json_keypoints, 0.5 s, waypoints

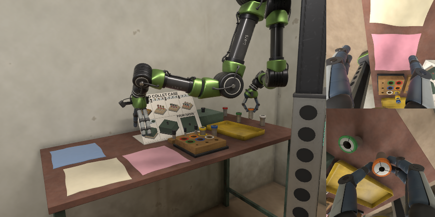R 258 -447 103, 0 0 -100, -92 -40 0, 27, tips 0 -22 145, 12 23 146, -12 22 147. L 467 491 194, 0 0 -100, 85 -53 0, 126, tips 0 75 145, 12 -74 147, -12 -74 147. Base. Camera -179 1237 474, 56 -80 -20, -82 -57 -4
{"right": {"points": [257.8, -447.0, 222.7, 279.3, -437.7, 102.7, 235.9, -456.8, 102.8], "thumb": [0.0, -22.0, 144.9], "index": [11.5, 22.6, 146.2], "middle": [-11.5, 22.4, 146.5]}, "left": {"points": [467.1, 491.0, 313.6, 528.9, 452.8, 193.3, 404.8, 530.0, 193.8], "thumb": [0.0, 75.2, 145.4], "index": [11.5, -74.1, 146.5], "middle": [-11.5, -74.1, 146.5]}, "base": [0.0, 0.0, 0.000]}

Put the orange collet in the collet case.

{"right": {"points": [320.1, -419.4, 285.4, 334.6, -411.1, 165.5, 306.9, -428.3, 165.4], "thumb": [0.0, -14.8, 142.9], "index": [11.5, 17.6, 144.2], "middle": [-11.5, 16.4, 144.5]}, "left": {"points": [467.0, 491.1, 313.4, 528.8, 452.9, 193.2, 404.8, 530.1, 193.6]}, "base": [0.0, -0.1, 0.000]}
